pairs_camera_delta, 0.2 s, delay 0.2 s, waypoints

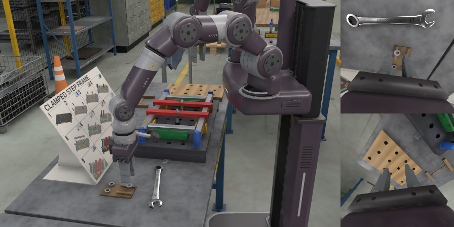R 135 -262 1727, 3 91 41, -76 29 -58, 42. L -129 189 1098, 3 91 40, -22 40 -89, 29. Base. Camera 643, -3 -91 -40

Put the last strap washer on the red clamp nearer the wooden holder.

R: position x=+0 y=+0 z=+0 | L: position x=-1 y=+16 z=+7 rotation rx=-0.2 ry=-0.2 rz=-0.1 | base forward=+0 left=+0 turn_left=+0.0
